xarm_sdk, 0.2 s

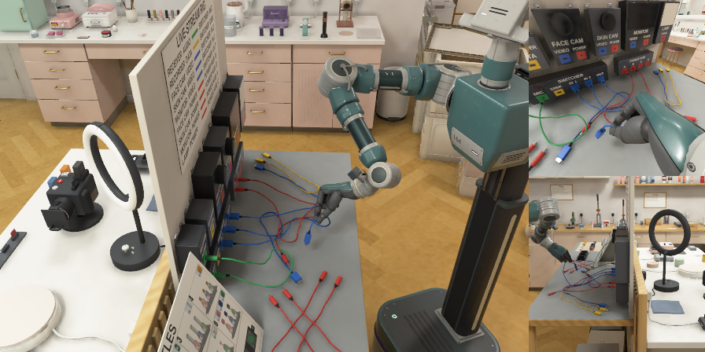R 532 -11 113, 57 20 -79, 34 -94 0, 0, tips 15 41 125, 17 51 125, 6 45 63, -10 43 56, -22 42 51. Base. Camera 950 898 972, -23 -78 -58, -95 30 -3
arm.set_servo_cartesian([532.5, -11.4, 112.8, 179.9, -37.3, 19.7])
arm.set_gripper_position(0)
arm.move_thumb(14.7, 41.4, 125.2)
arm.move_index(16.6, 50.8, 125.4)
arm.move_middle(6.4, 44.7, 62.8)
arm.move_ring(-9.8, 42.7, 55.5)
arm.move_little(-21.9, 41.6, 50.7)
base.move(0.0, 0.0, 0.0)

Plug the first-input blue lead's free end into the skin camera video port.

arm.set_servo_cartesian([529.7, -11.2, 107.6, 179.9, -37.3, 19.2])
arm.move_thumb(15.7, 54.8, 120.5)
arm.move_index(18.5, 38.1, 120.8)
arm.move_middle(6.4, 44.7, 63.1)
arm.move_ring(-10.0, 42.4, 56.1)
arm.move_little(-21.2, 40.8, 51.3)
base.move(0.1, 0.0, 0.0)
